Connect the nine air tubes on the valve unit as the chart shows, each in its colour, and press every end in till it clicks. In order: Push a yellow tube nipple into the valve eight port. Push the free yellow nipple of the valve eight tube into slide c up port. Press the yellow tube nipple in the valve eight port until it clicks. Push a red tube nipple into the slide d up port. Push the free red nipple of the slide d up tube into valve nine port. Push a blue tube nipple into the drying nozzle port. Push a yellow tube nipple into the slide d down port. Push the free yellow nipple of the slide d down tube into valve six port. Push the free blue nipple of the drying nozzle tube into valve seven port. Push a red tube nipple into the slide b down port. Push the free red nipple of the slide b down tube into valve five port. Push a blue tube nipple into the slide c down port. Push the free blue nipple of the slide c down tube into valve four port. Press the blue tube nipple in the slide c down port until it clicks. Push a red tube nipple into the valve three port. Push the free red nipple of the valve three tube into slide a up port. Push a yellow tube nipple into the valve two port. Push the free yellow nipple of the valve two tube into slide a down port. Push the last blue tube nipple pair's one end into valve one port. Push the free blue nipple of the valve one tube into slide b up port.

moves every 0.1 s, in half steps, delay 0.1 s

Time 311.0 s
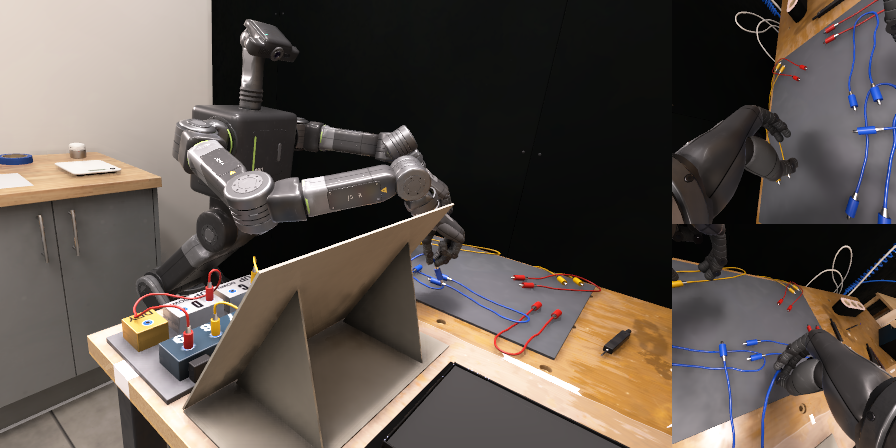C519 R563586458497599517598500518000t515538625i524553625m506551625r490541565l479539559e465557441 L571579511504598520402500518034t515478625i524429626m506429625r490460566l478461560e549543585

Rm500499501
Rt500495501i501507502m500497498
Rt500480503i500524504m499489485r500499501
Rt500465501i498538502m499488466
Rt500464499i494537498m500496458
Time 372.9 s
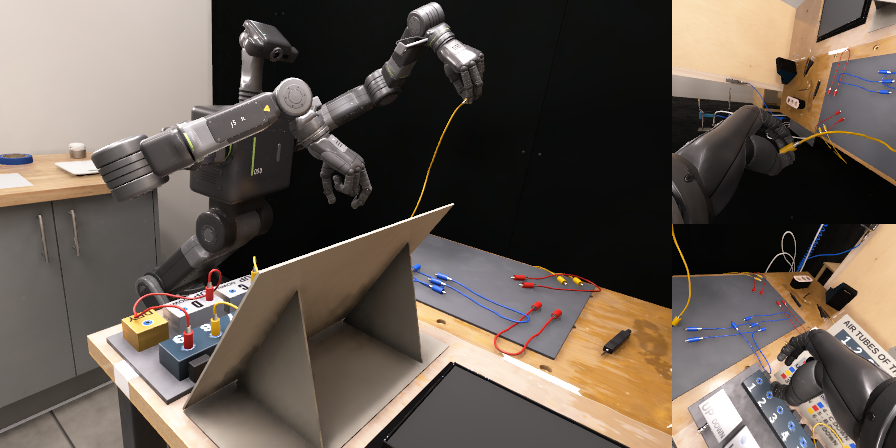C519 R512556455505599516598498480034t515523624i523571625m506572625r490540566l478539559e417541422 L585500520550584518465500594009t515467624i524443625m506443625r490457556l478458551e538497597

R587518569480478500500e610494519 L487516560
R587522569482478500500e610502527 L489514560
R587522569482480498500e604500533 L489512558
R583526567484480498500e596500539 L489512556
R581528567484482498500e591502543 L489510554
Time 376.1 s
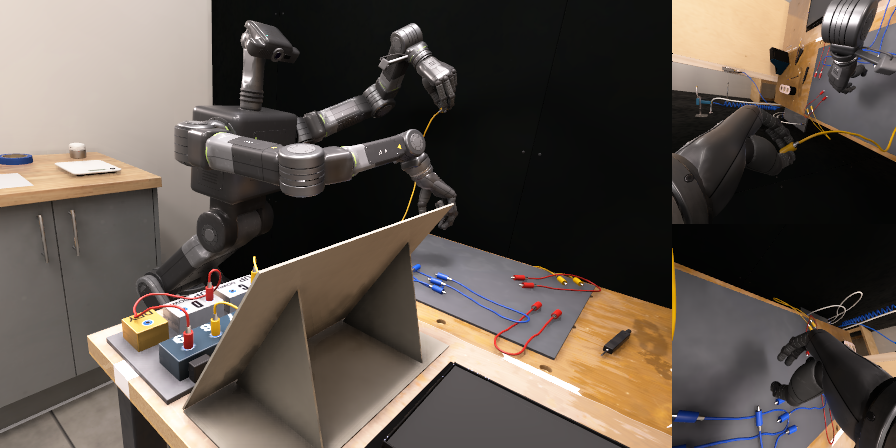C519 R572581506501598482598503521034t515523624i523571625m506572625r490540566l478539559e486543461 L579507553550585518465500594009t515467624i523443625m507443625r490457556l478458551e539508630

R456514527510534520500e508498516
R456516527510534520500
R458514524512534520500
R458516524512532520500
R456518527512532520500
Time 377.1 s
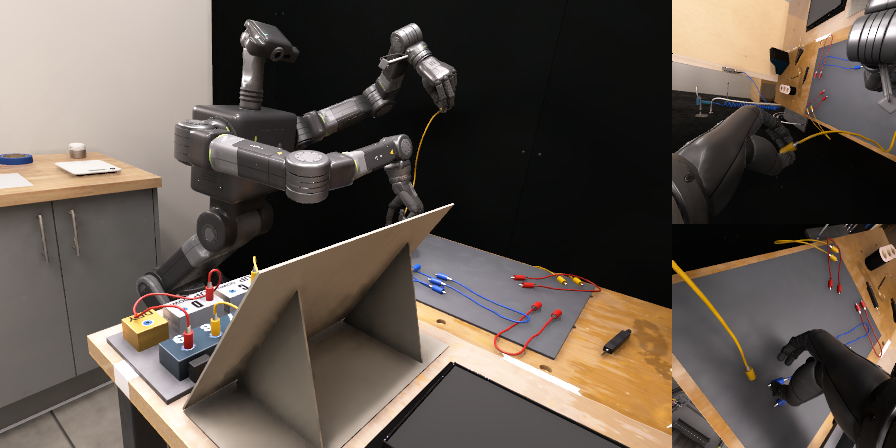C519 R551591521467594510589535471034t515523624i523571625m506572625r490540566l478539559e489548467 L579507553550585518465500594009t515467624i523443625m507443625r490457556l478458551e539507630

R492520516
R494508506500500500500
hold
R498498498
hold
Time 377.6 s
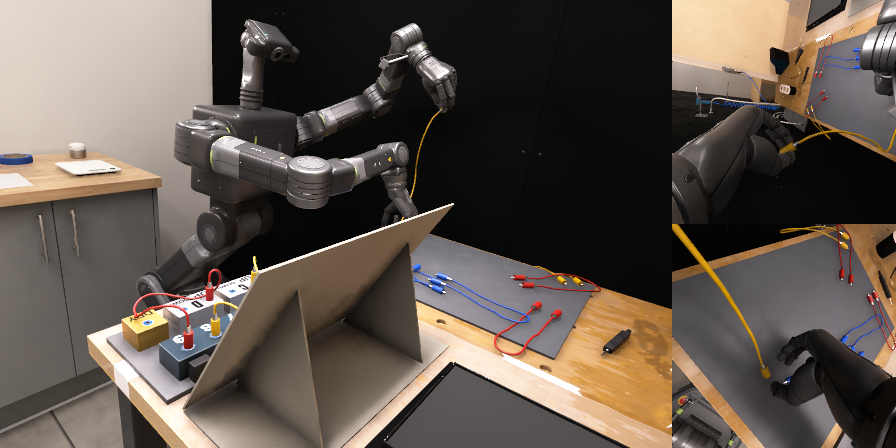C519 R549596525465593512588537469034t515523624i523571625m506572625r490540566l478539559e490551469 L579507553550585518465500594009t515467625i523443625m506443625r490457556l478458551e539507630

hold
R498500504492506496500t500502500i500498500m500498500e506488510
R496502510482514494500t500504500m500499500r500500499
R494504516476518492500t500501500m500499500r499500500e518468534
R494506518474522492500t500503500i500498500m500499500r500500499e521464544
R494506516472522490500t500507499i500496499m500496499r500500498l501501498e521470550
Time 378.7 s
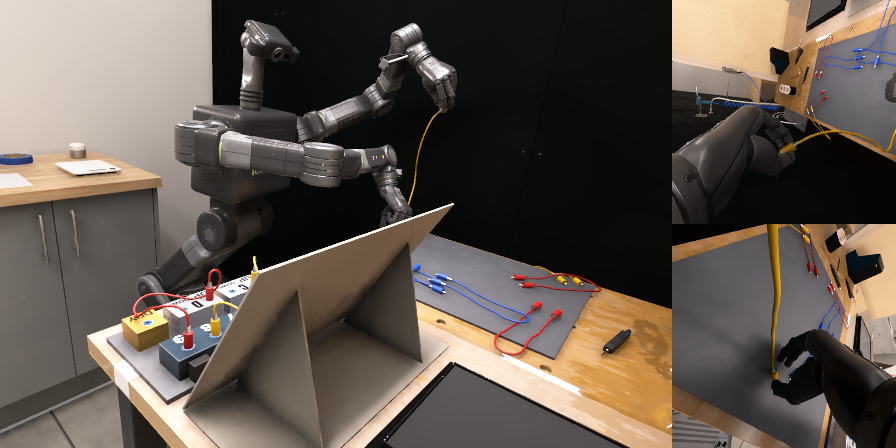C519 R549599530475596488578513439029t515525624i523569625m506569625r490540566l479539560e496544486 L579507553550585518465500594009t515467625i523443625m506443625r490457556l478458551e539508630

R494518498
R496506498 Lt501487496
R496500498500500498500
Rt500502500i500498500m500498500
Rt500504500i500496500m500496500
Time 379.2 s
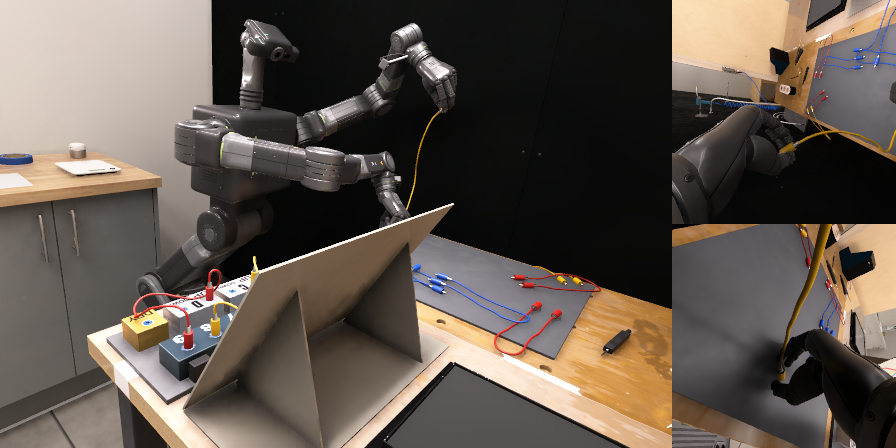C519 R548603530476596485576510436030t515524624i524569625m506569625r490540566l478539560e496547488 L579507553550585518465500594009t515467625i523443625m506443625r490457556l478458551e539507630

Ri500496500m500496500
R498496500t500503500i500496500m500496500
Rt500503500i500496500m500496500
Rt500503500i500496500m500496500
Rt500503500i500495500m500496500
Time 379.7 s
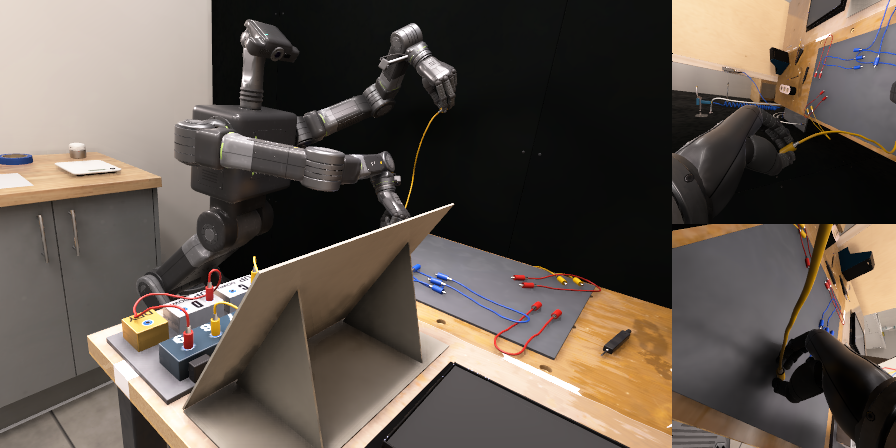C519 R548603531476596485577509436019t515529624i524564625m506563625r490540566l478539560e496547488 L579507553550585518465500594009t515467625i523443625m506443625r490457556l478458551e539507630

Rt500503500i500495500m500496500
Rt500503500i500495500m500496500
Rt500503500m500496500
Rt500499500i499500500m501500500
Rt500504499i499498499m500498499r500500499l501500499
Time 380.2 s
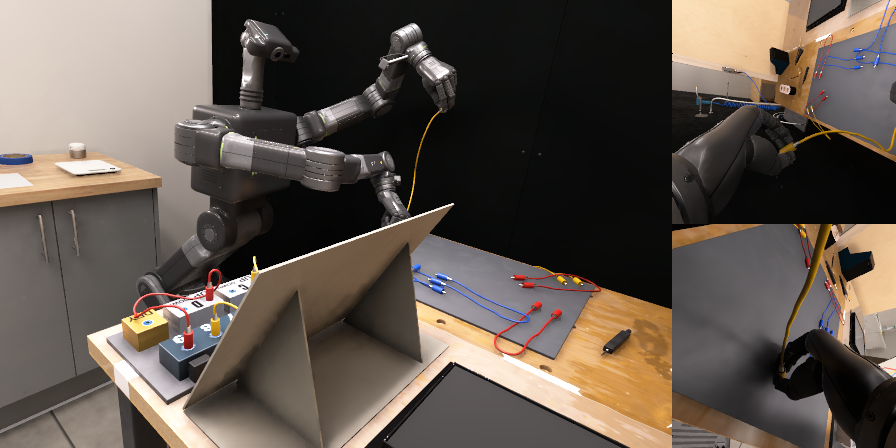C519 R548603531476596485577509436010t515533624i524557625m506558626r490540566l478539560e496547488 L579507553550585518465500594009t515467625i523443625m506443625r490457556l478458551e539507630

Rt500510497i499496498m500496497r500500497l501500497
Rt501514496i499494498m499494497
Rt501512496r500500497l501500497
Rm499493497r500500497l501500498
Rt500506498i500497499m500495498r500500497l500500498
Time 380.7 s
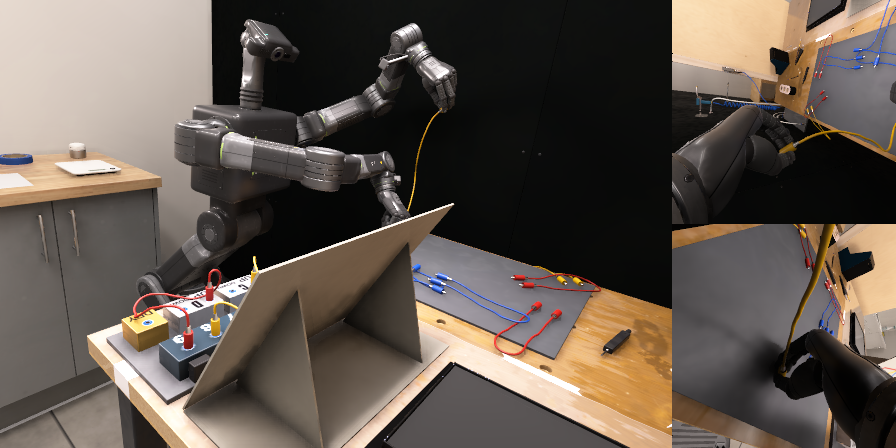C519 R548603531476596485577509436006t516535623i523555625m506558625r490540563l479539557e496547488 L579507553550585518465500594009t515467625i523443625m506443625r490457556l478458551e539507630

Rr500500497l500500498
Rr500500497l500500498 L496502498t500487496i500507498m500505498
R498486500l500501498 L500526492498502504500
R498470500 L506556484496502512500
R496456498r500501498l500501498 L512582478496502516500e512538508
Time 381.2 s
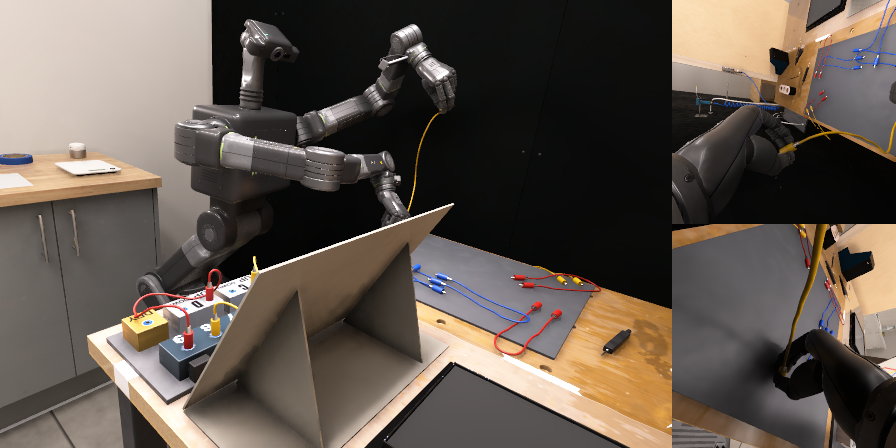C519 R548602531476596485577509436006t516535623i524555625m506558625r490540559l479540553e496546488 L579509553549585517466501594009t515467624i524443625m507442625r490457556l478458551e539508631

R496452496 L514594476494504518500e512540508
R490446488504500498500e496462480 L514602474494504520500e512546508
R484446480506498494500r499501499l500501499e490450464 L514604472492504520500e512548504
R478448472508496492500e485456450 L514602472494504520500
R474452466508496490500e479458444 L514602472494504520500
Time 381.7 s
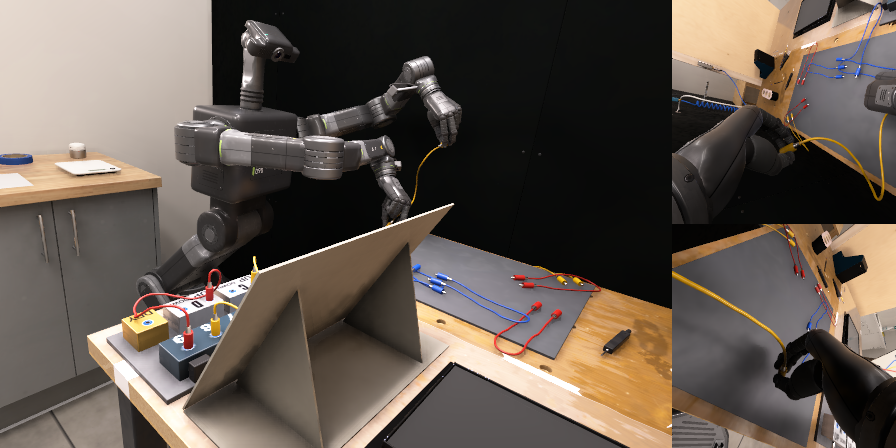C519 R547591529478597487577509437006t516535623i524555625m506558625r490541557l478541551e496538483 L583533546535593512468499595009t514467624i525444625m507442625r490457556l478458551e542519632

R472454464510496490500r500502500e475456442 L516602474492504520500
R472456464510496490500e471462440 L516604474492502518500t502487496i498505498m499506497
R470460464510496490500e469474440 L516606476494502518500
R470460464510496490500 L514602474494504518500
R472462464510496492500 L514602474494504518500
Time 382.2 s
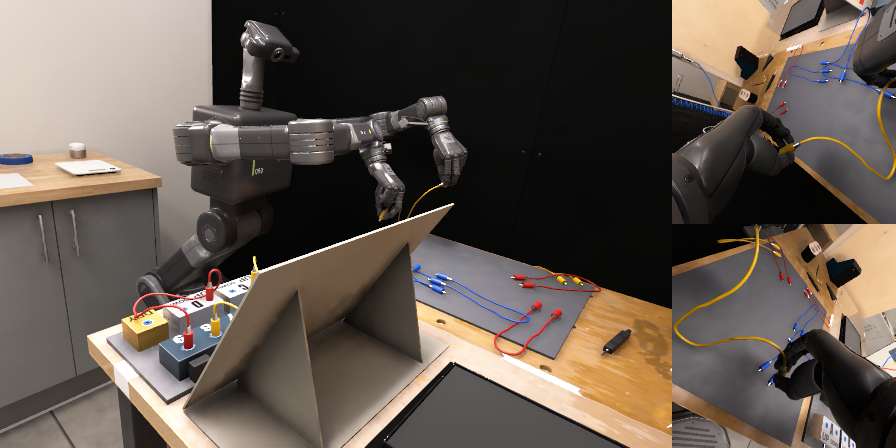C519 R541580521488599494580507441006t516535623i524555625m506558625r490543556l478542551e489529468 L587561539518598506471499596009t514467624i524443625m506442625r490457556l478458551e546531630

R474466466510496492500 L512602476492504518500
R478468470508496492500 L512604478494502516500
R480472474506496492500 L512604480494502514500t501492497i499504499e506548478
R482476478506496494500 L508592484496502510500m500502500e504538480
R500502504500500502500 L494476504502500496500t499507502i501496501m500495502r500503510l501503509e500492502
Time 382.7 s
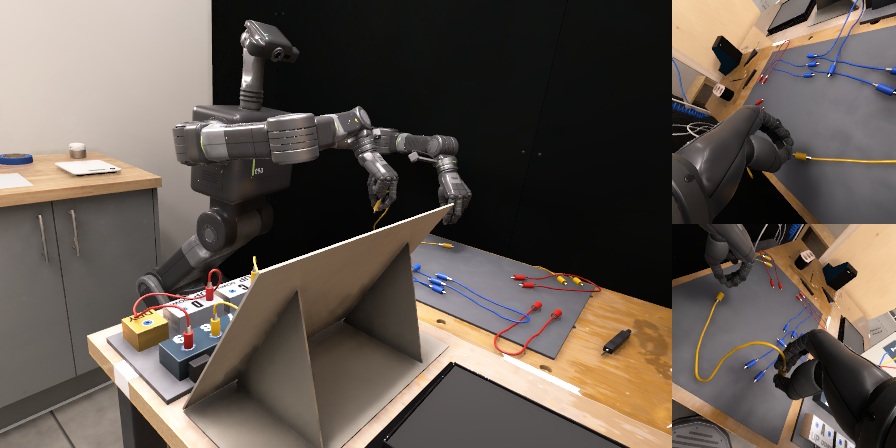C519 R535572513495600501583505444006t516535623i524555625m506558625r490543556l478542551e481526455 L590588533503600501474500597000t516457622i523447624m506447623r490457556l478458551e548544625

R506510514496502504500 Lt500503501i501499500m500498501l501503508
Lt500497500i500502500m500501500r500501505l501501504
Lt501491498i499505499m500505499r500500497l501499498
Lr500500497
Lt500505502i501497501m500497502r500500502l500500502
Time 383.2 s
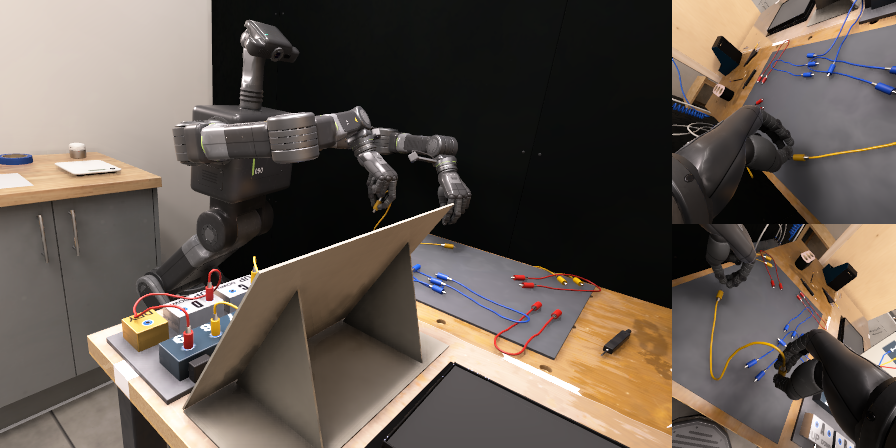C519 R536572514495600501583505444006t516535623i524555625m506558625r490543556l478542551e481526456 L589585534504600502474499597000t515457622i523447625m506447624r490459563l479460557e548543625

R498498498 Lr500500502
Lr500500502l500500502
R504484500502496498500 L496494500t500508501i500494500m500493500r500500502l500500501
R518458500504490496500 L496492498500500498500t500512500i500489500m500489500
R534432500508484494500 L494492496500500496500t500515500i500485500m500486500
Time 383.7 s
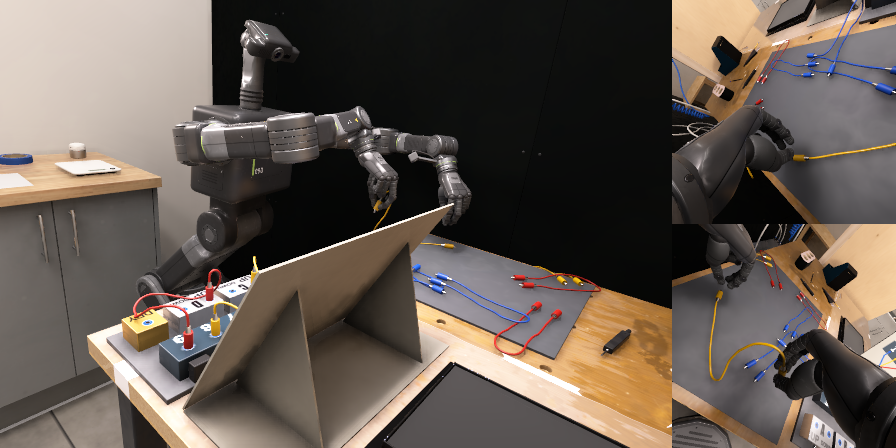C519 R536571514495600501583505445006t516535623i524555625m506558625r490543556l478542551e481526456 L589585534504600502474499597005t515463624i524443625m506443625r490460565l479460559e548543625

R542416502510480494500 L494492496502500494500i500489500
R546408501510478494500 L494490496502500494500
R546404501508478492500 L494488496502500494500
R544410501508480492500e500470514 L492490496502500494500
R540416500508480492500e498470512 L494490498502500494500
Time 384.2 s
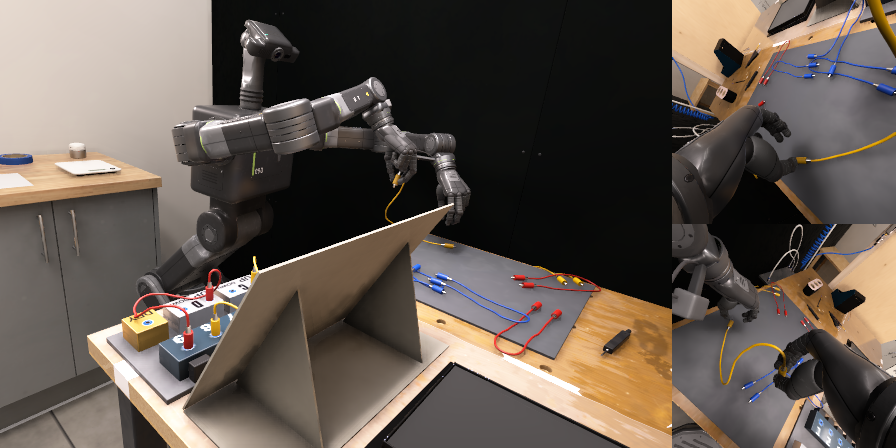C519 R547551514499600508592504460006t516535623i524555625m506558625r490543556l478542551e480520457 L589583533509600503474499597033t515477624i524429625m506429625r490460566l479461559e548541625

R534422498508482494500 L494490496500500494500
R526428498508482494500 L494488496500500494500
R520432496508484494500 L492490496502500494500
R510438492506486494500 L494492498
R494448486506488496500 L494492496502500496500
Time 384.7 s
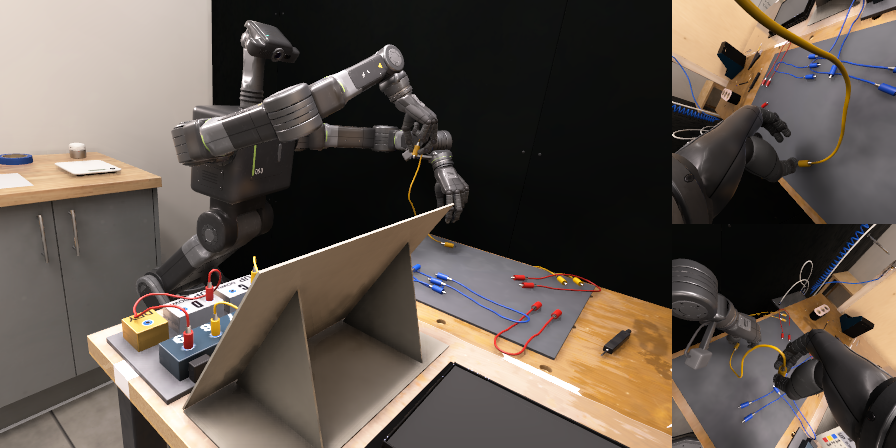C519 R556532514502599514597502476006t516535623i524555625m506558625r490543556l478542551e480514460 L588582532514599504474500597034t515478624i524428625m506429625r490460566l479461559e548540626

R476462482504492496500 L494492496500500496500
R464478478502496498500 L494492496500500496500
R460490480 L494492498502500496500
R460496482 L494492498502500496500
R462498484 L496492498500500496500
